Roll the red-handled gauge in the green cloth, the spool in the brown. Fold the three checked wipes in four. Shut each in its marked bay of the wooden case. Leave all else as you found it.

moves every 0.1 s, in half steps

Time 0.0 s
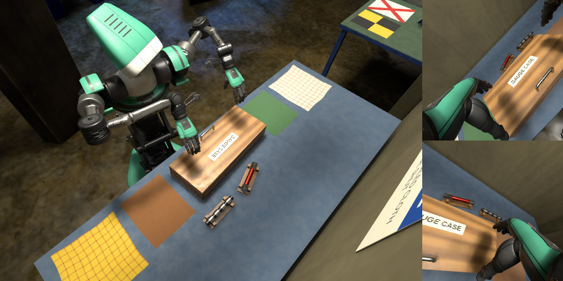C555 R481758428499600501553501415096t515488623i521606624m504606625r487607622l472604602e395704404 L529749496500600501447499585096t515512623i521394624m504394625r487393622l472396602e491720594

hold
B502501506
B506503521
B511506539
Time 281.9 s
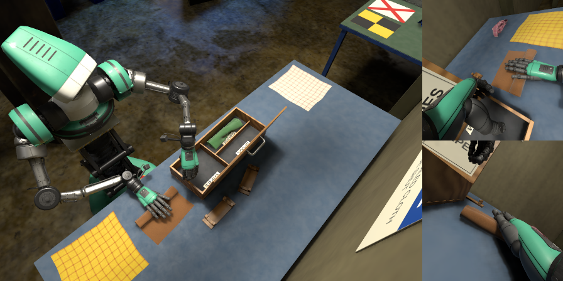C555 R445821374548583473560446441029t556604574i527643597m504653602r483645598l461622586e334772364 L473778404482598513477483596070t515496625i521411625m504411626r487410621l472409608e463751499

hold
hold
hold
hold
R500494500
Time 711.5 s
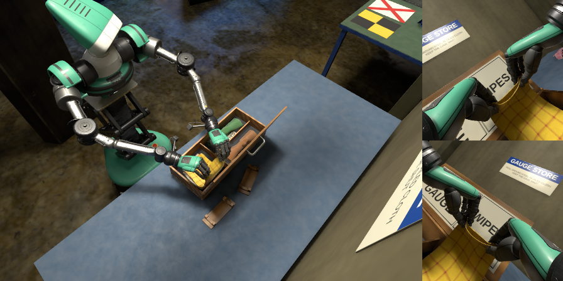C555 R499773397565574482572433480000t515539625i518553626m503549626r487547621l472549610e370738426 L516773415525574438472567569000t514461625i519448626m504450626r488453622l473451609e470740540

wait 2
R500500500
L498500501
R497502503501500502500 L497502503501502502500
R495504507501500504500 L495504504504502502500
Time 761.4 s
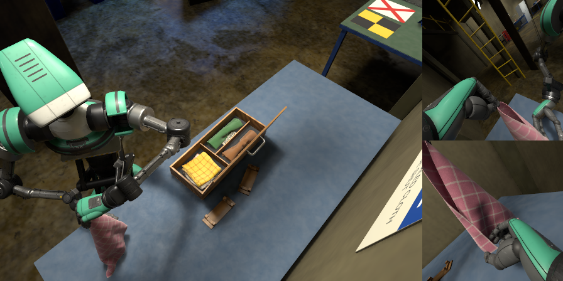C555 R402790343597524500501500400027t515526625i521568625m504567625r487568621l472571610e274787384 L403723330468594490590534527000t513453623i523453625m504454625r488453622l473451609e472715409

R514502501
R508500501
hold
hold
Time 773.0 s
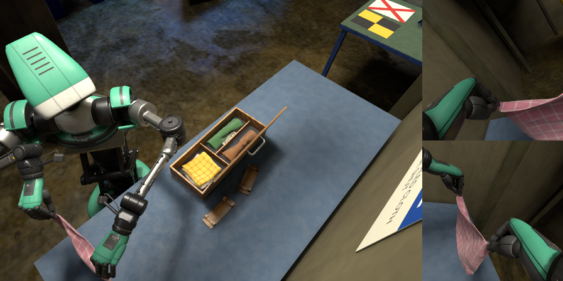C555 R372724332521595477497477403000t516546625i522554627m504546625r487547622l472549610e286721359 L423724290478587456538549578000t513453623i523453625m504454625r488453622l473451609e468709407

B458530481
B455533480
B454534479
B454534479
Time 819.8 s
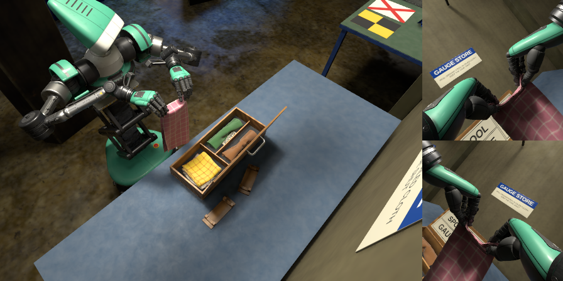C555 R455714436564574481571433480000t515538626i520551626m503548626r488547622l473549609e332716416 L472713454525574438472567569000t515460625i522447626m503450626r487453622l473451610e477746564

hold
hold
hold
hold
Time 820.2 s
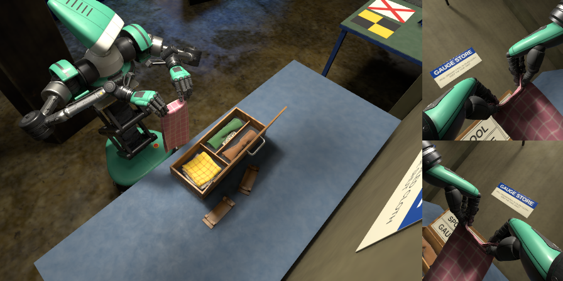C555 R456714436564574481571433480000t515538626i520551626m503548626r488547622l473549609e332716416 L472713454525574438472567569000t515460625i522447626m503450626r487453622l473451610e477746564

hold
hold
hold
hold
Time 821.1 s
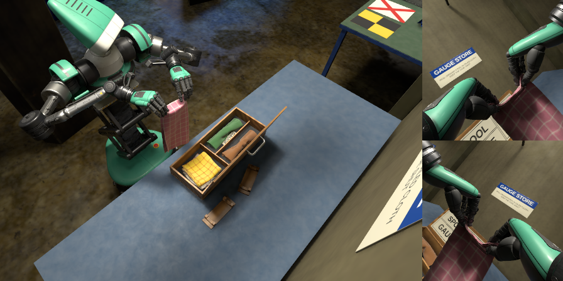C555 R456713435564574481571433480000t515538626i520551626m503548626r488547622l473549609e332716416 L473713454525574438472567569000t515460625i522447626m503450626r487453622l473451610e477746563

R518500488 L515500490
R527502483500496500500 L523500487500496500500
R535502477500494500500 L531500480500494500500
R541502474500492500500 L535502477500492500500
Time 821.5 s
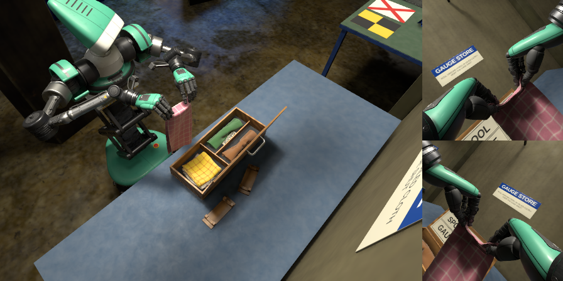C555 R462714431565575484572433482000t515538626i520551626m503548626r488547622l473549609e335716416 L478713451527575439469567568000t515460625i522447626m503450626r487453622l473451610e477746562

R540502473500492500500 L535504477500492500500
R537504475500492500500 L532506479500492500500
R529508479502494499500 L523510484499492498500
R522516482500494497500 L517516486499494498500
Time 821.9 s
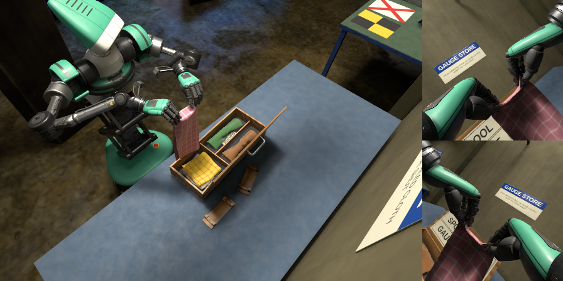C555 R469716427565575487573433485000t515538626i520551626m503548626r488547622l473549609e340717416 L484715447530574441466567566000t515460625i522447626m503450626r487453622l473451610e477746558

R514532486499494498500e502510499 L511534491500494500500
R510548490e499516498 L508550494
R502556496500498500500 L502556499
R497556505 L495554504
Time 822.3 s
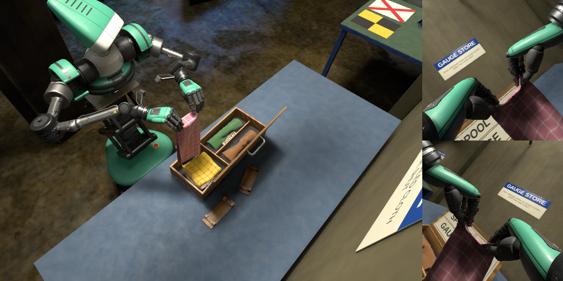C555 R471725425566574489573433488000t515538626i520551626m503548626r488547622l473549609e340720416 L485725446531575441464567566000t515460625i522447626m503450626r487453622l473451610e475750560

R495552504 L495552504
R498546501500502500500 L500546500
R510540490500504500500 L511542488500502500500
R521536481500504500500 L522538480500504500500
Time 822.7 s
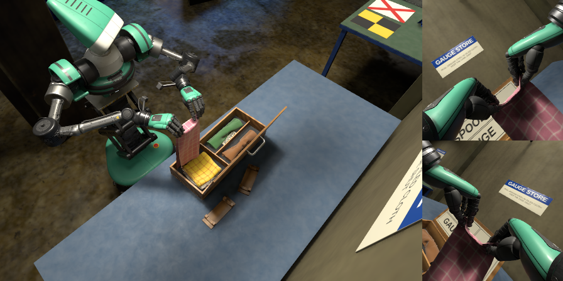C555 R472735424566574488573433487000t515538626i520551626m503548626r488547622l473549609e340726416 L486734444531574441465567566000t515460625i522447626m503450626r487453622l473451610e474755563

R529534472500504500500 L531536472500504500500
R530534470500504500500 L535534467500504500500
R530534470500504500500 L532534466
R527534473e523510502 L530532470499502498500
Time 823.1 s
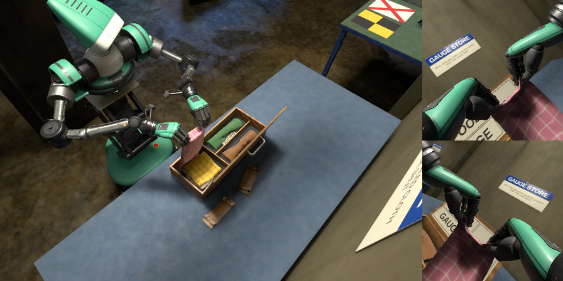C555 R478742418565575486573433485000t515538626i520551626m503548626r488547622l473549609e345730416 L493741438529575440466567567000t515460625i522447626m503450626r487453622l473451610e473757560

R525532474500504500500 L527532473499504498500e501502489
R527532473 L529534472
R527530473 L530530473500502500500
R525534474500504500500 L527534473500502500500
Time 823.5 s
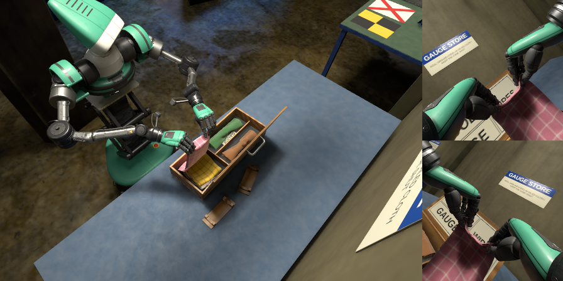C555 R484749413565575485573434484000t515538626i520551626m503548626r488547622l473549609e350732417 L499748432528575440468567567000t515460625i522447626m503450626r487453622l473451610e472757557

R525532474 L527534473500504500500
R525534474500504500500 L527534473
R525534474499504498500 L528534475500502500500
R525534474 L527536473500504500500
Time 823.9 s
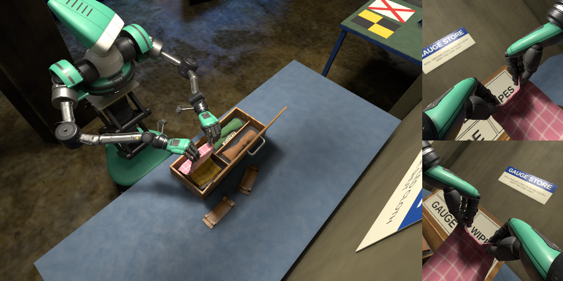C555 R489756407565574483572433482000t514538626i520551626m503548626r488547622l473549609e355736419 L505756426527575439470566568000t515460625i522447626m503450626r487453622l473451610e471758553

R525536477500504500500 L528536475
R525536477 L527534476499502498500
R525536477 L527536476499502498500
R524536476499502498500 L525536474
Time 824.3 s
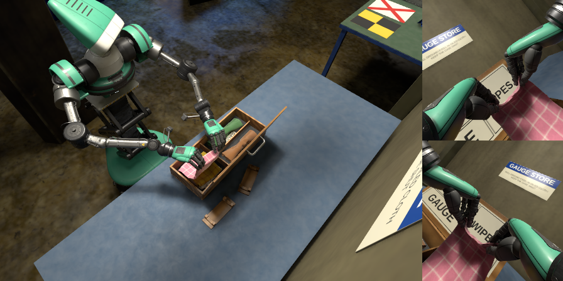C555 R494764402564575483572434481000t514538626i520551626m503548626r488547622l473549609e361740422 L511763421526574438471567569000t515460625i522447626m503450626r487453622l473451610e470757548

R524536478 L525536477
R522534480 L521532481
R519524482 L516526485
R513520487 L513520487500500500500
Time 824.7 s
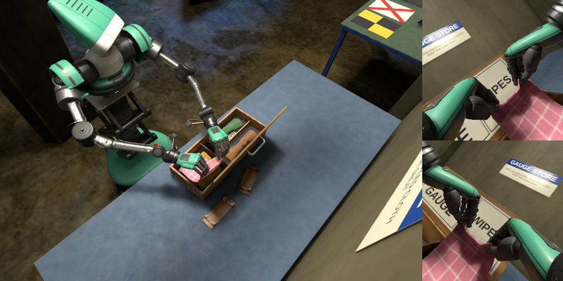C555 R499770398564574482572433480000t514538626i520551626m503548626r488547622l473549609e367742426 L515770417526574438471567569000t515460625i522447626m503450626r487453622l473451610e469755543

R508512491 L508512491
R505508493 L506508495
hold
R500500500
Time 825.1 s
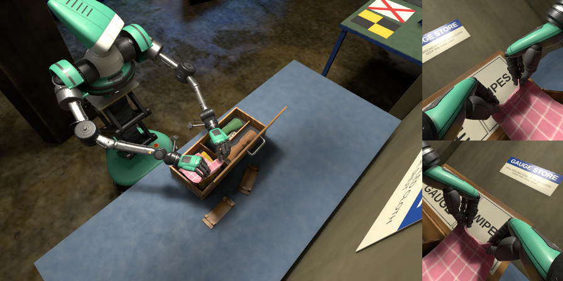C555 R500772397564574482572433480000t514538626i520551626m503548626r488547622l473549609e370743427 L516771416526574438471567569000t515460625i522447626m503450626r487453622l473451610e468754541

hold
hold
R500496500 L500496500
R502492499 L502492499
R504486499501500502500 L504486499
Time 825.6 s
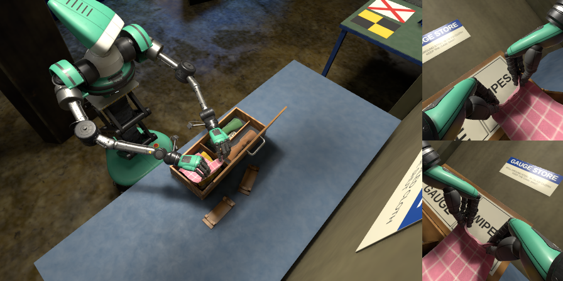C555 R500771397564574482572433480000t514538626i520551626m503548626r488547622l473549609e370743427 L516771416526574438471567569000t515460625i522447626m503450626r487453622l473451610e468754541

R506480501 L504480499
R507472499 L507474499503500500500
R506468501500500503500 L507468499
R507462502501500504500 L507460502504500502500
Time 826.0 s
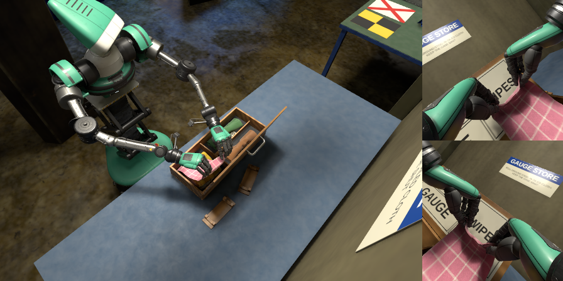C555 R501766397563575482573434480000t514538626i520551626m503548626r488547622l473549609e371737427 L518765415525575439471566569000t515460625i522447626m503450626r487453622l473451610e469750540

R504458505501500504500 L504460505e511468504
R502458506 L502458506504500502500
R499462506500500503500 L501462507
R499470506501500504500e501454504 L499468506
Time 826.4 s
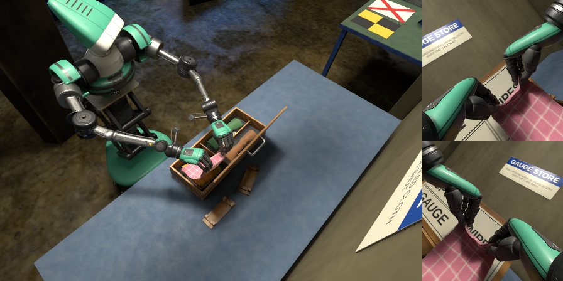C555 R502758398562577483574436480000t514538626i520551626m503548626r488547622l473549609e372728427 L518757417525577441470564571000t515460625i522447626m503450626r487453622l473451610e471744541

R499476506e501460504 L499476506501500502500
R499482506 L498482504
R498490504 L500490503
R498494501
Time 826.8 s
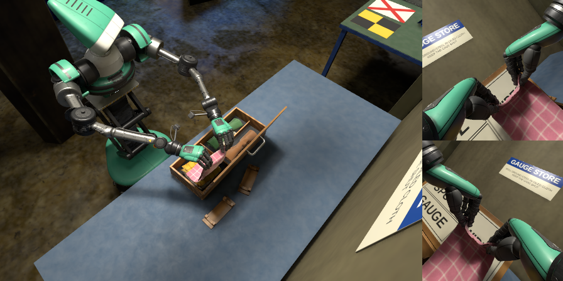C555 R502755399561578483575437479000t514538626i520551626m503548626r488547622l473549609e373722428 L518754417524577441470563571000t515460625i522447626m503450626r487453622l473451610e472743542

L500498500502500499500
hold
L498498501
hold
hold
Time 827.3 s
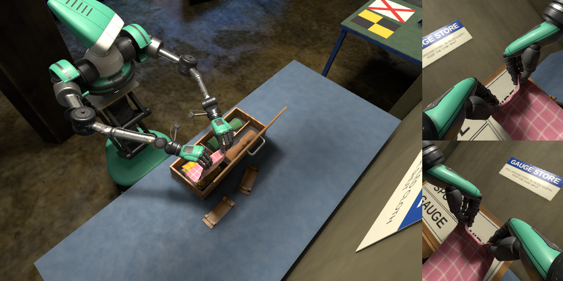C555 R502755399561578483575437479000t514538626i520551626m503548626r488547622l473549609e373722428 L518754417524578442470563572000t515460625i522447626m503450626r487453622l473451610e472742542

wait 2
R498502501 L498502501
R498504504 L497504503
R494508505501500502500 L495506507
R492510506 L493510508501500502500
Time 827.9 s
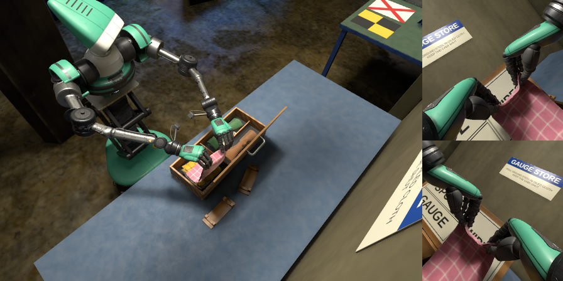C555 R501756399560578483575437479000t514538626i520551626m503548626r488547622l473549609e372723427 L518755418524578442470563572000t515460625i522447626m503450626r487453622l473451610e472743542

R489516509 L489516509
R489522512 L489522509
R491526508500500503500 L489528509503500500500
R493528503 L492528506
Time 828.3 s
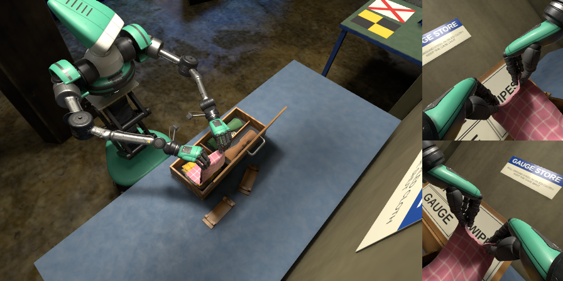C555 R499760401560579483576438479000t514538626i520551626m503548626r488547622l473549609e369727425 L516760420524578443470562572000t515460625i522447626m503450626r487453622l473451610e472746545

R495530504 L494530502
R496532501501500502500 L497530500501500502500
R499530498 L497530497
R499526498501500502500 L499528498
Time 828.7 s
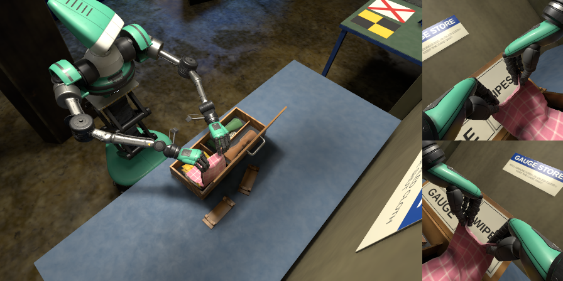C555 R498767401559579484576439479000t514538626i520551626m503548626r488547622l473549609e369731425 L515766420523579444469561573000t515460625i522447626m503450626r487453622l473451610e472749545

R500524500 L498522501503500500500
R500518500 L498516501
R500512500 L500512500
L500508500
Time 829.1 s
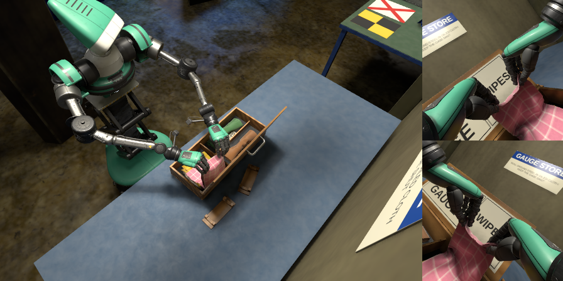C555 R498771401558580484577440479000t514538626i520551626m503548626r488547622l473549609e370734426 L515770420523580445469560574000t515460625i522447626m503450626r487453622l473451610e471750544

R500502500 L500504500
hold
R498500501
hold
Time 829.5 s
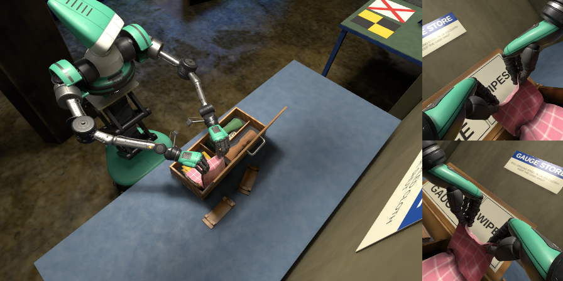C555 R498771401558580484577440479000t514538626i520551626m503548626r488547622l473549609e370734426 L515771420523580445469560574000t515460625i522447626m503450626r487453622l473451610e471751544

hold
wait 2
R500494500 L500494500
R500488500 L498488501
R498480501 L498480501
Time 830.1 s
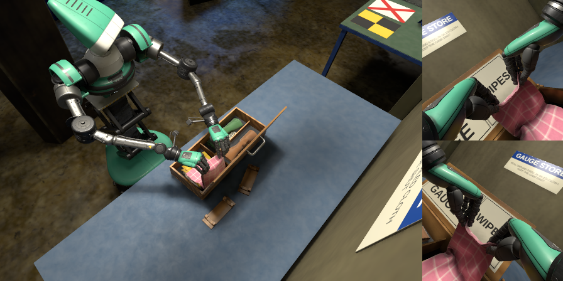C555 R499770401558580484577440479000t514538626i520551626m503548626r488547622l473549609e370734426 L515770420523580445469560574000t515460625i522447626m503450626r487453622l473451610e471750544

R497472503 L497472503
R495462504 L497460503
R494452505 L494450505
R491446508 L493446508
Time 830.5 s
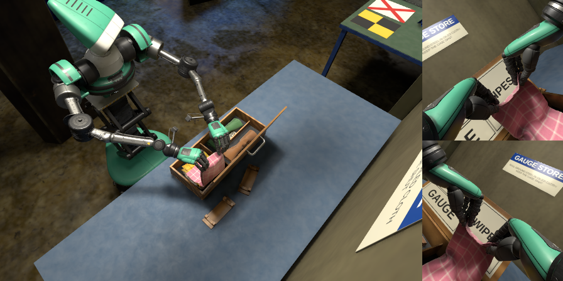C555 R498763402558580484577439479000t514538626i520551626m503548626r488547622l473549609e368729425 L514762420523580445469560574000t515460625i522447626m503450626r487453622l473451610e472748545

R489444509e486448496 L490444510
R487446513e486450496 L486444511
R486446514500498503500e482456497 L484446515
R481448518e478462495 L481448518500498500500
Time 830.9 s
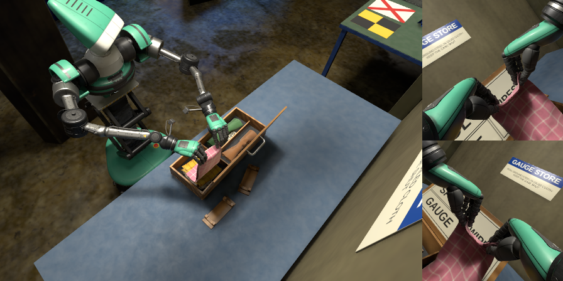C555 R495752404558580484577440479000t514538626i520551626m503548626r488547622l473549609e365720424 L512752423523580445469560574000t515460625i522447626m503450626r487453622l473451610e474744547

R478448520500496500500e474462493 L478448520e511482520
R473452524 L473452524500498500500e510484522
R472452525500498500500 L471452528500498500500e509486524
R471454528500498500500 L468454531500496500500e509488524
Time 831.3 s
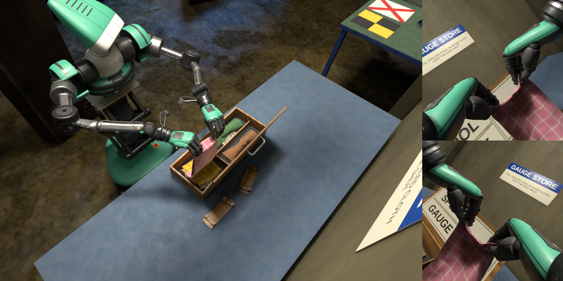C555 R490742408558580485577440480000t514538626i520551626m503548626r488547622l473549609e359713422 L507741427524580445468560573000t515460625i522447626m503450626r487453622l473451610e476742552

R471456528500496500500 L468454531
R470456530 L468454531
R470454530 L470454530501498502500
R468458531501498502500 L467458532
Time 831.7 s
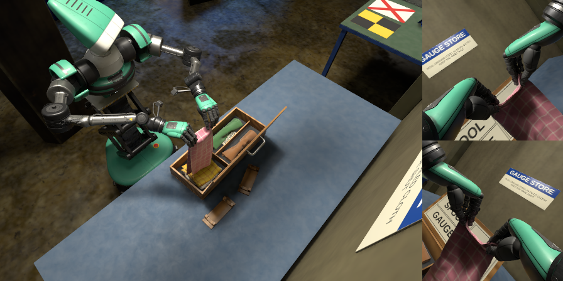C555 R485733414559580486577439482000t514538626i520551626m503548626r488547622l473549609e353708421 L500732433525580445466560572000t515460625i522447626m503450626r487453622l473451610e477739557

R467462532 L465462533500498500500
R467476532498498501500 L465474533
R468488531500498500500e469490497 L468488531
R470496527500498500500 L472498525
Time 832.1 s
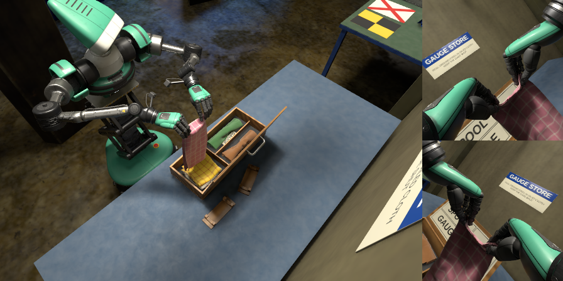C555 R478727421559580487578440482000t515538626i520551626m503548626r488547622l473549609e347706420 L493727440526580445466561572000t515460625i522447626m503450626r487453622l473451610e478738561

R476500522 L476500522
R483500514 L483500514
R489500509 L489500509
R494500505 L495500504
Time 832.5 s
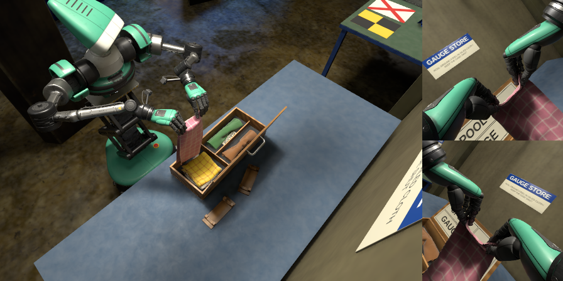C555 R474727424559580487578440483000t515538626i520551626m503548626r488547622l473549609e343706420 L489727443526580445466561572000t515460625i522447626m503450626r487453622l473451610e479739564

hold
hold
hold
hold
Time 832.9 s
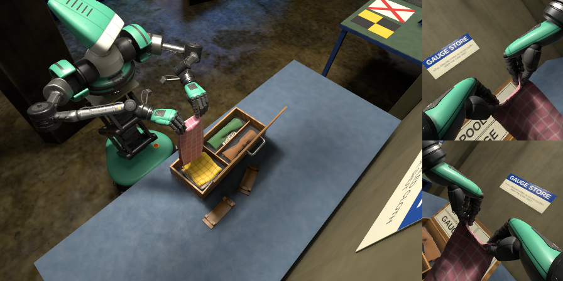C555 R474728424559580487578440483000t515538626i520551626m503548626r488547622l473549609e343706420 L489727444526580445466560572000t515460625i522447626m503450626r487453622l473451610e479739564

hold
R500498500
hold
hold
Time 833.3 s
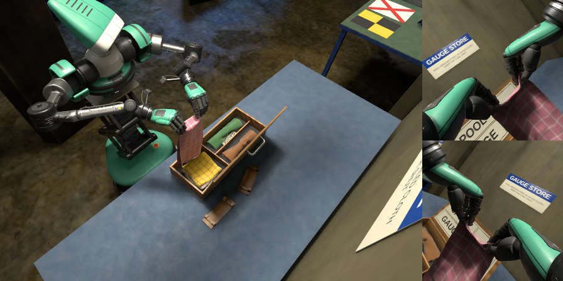C555 R474728424559580487578440483000t515538626i520551626m503548626r488547622l473549609e343706420 L489727443526580445466560572000t515460625i522447626m503450626r487453622l473451610e479739564

hold
hold
hold
hold
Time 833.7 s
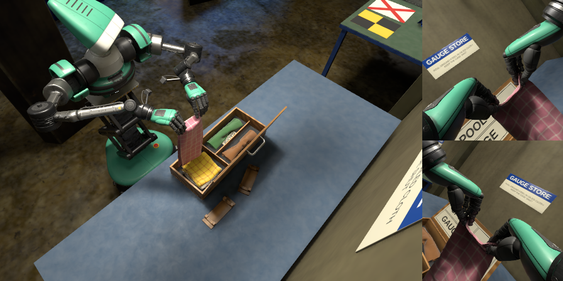C555 R474728424559580487578440483000t515538626i520551626m503548626r488547622l473549609e343706420 L489727443526580445466560572000t515460625i522447626m503450626r487453622l473451610e479739564

hold
hold
hold
hold
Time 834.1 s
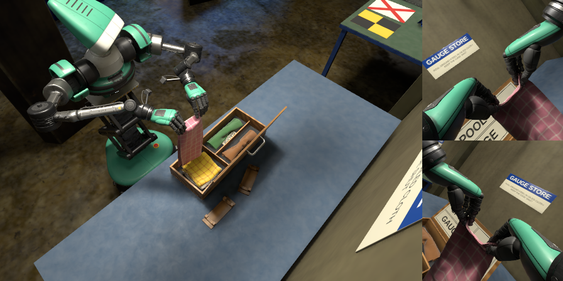C555 R474728424559580487578440483000t515538626i520551626m503548626r488547622l473549609e343706420 L489727443526580445466560572000t515460625i522447626m503450626r487453622l473451610e479739564

hold
hold
hold
hold
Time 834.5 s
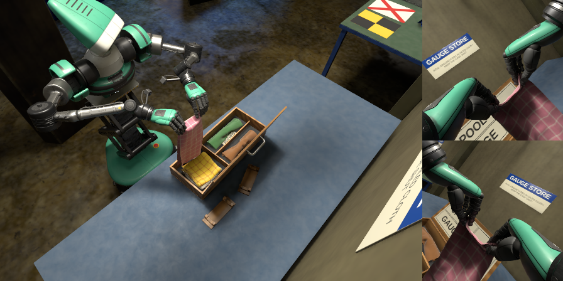C555 R474728424559580487578440483000t515538626i520551626m503548626r488547622l473549609e343706420 L489727443526580445466560572000t515460625i522447626m503450626r487453622l473451610e479739564

hold
hold
hold
hold
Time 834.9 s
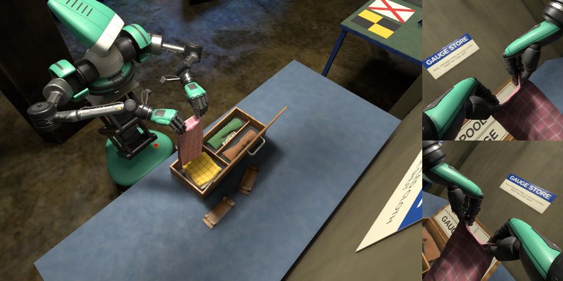C555 R474728424559580487578440483000t515538626i520551626m503548626r488547622l473549609e343706420 L489727443526580445466560572000t515460625i522447626m503450626r487453622l473451610e479739564

hold
hold
hold
hold
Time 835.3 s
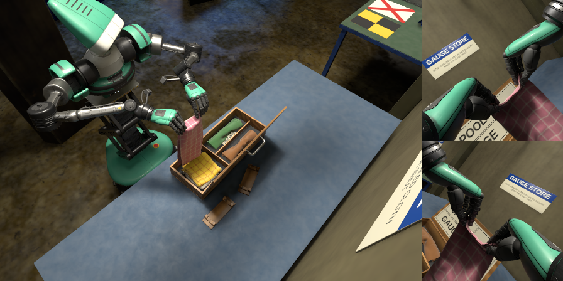C555 R474728424559580487578440483000t515538626i520551626m503548626r488547622l473549609e343706420 L489727443526580445466560572000t515460625i522447626m503450626r487453622l473451610e479739564

hold
hold
hold
hold
hold
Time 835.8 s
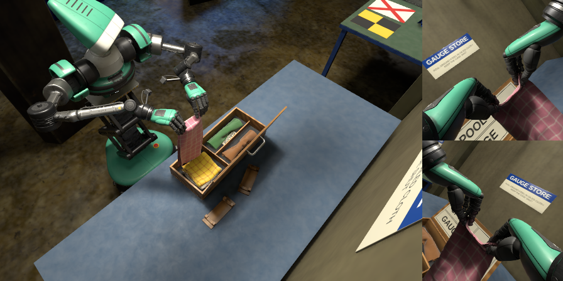C555 R474728424559580487578440483000t515538626i520551626m503548626r488547622l473549609e343706420 L489727443526580445466560572000t515460625i522447626m503450626r487453622l473451610e479739564

R500502500 L498502501
R501506502 L501506502
R503514500 L504514499
R506520498 L507520497
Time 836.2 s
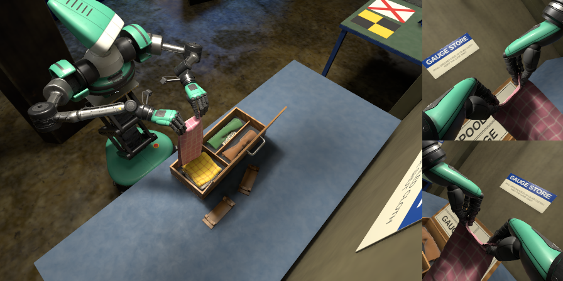C555 R474729424559580487578440483000t515538626i520551626m503548626r488547622l473549609e343706419 L490728444526580445466560572000t515460625i522447626m503450626r487453622l473451610e479740564

R512526493 L511526494
R516530487 L514530489
R519532482 L519532482
R522532480500502497500 L524532478e498506491
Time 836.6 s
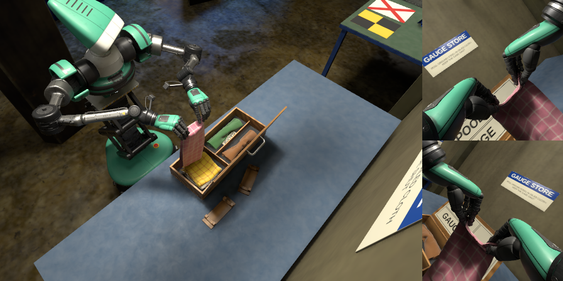C555 R477735422559580487578440483000t515538626i520551626m503548626r488547622l473549609e346710419 L492734441526580446466560572000t515460625i522447626m503450626r487453622l473451610e478742564

R522530477 L527530476497502500500
R524530476499502498500 L525528474
R524528476499502498500 L525530474499502498500
R524530476500502497500 L524532476499502498500
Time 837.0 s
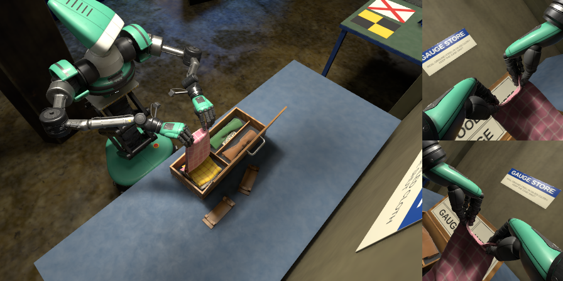C555 R482741417559579486577439482000t514538626i520551626m503548626r488547622l473549609e351714419 L498740436525579444467561572000t515460625i522447626m503450626r487453622l473451610e477744561

R524530476500502497500 L524532476
R522532477499502498500e524518504 L524532476497502500500
R522532477499502498500 L524532476
R522532477 L522532477
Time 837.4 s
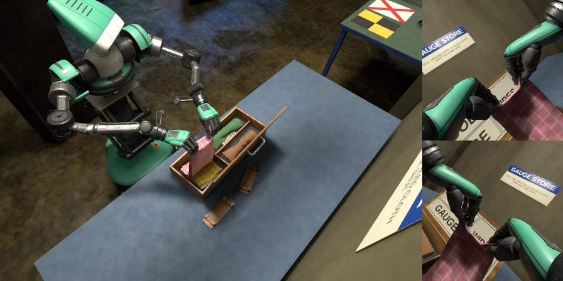C555 R487748412560579485576438481000t514538626i520551626m503548626r488547622l473549609e355719420 L503747431525579443468562572000t515460625i522447626m503450626r487453622l473451610e476746557

R521532478500502497500 L524532478499500498500
R521534478 L524534478499502498500
R521534478499502498500 L522536480
R522532480 L521534478
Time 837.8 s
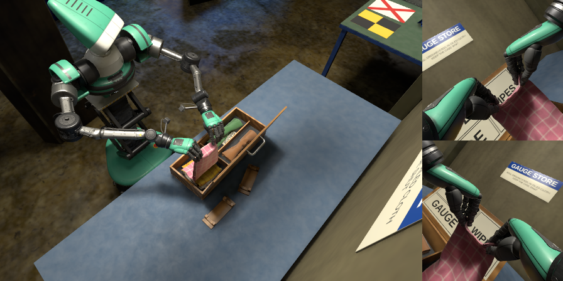C555 R492755407561578484575437480000t514538626i520551626m503548626r488547622l473549609e360724421 L508755426524578443469562572000t515460625i522447626m503450626r487453622l473451610e475748553

R522534480 L521534478499500498500
R521536481500502500500 L521534478499502498500
R519536479 L522536480
R521536481500502500500 L521534481
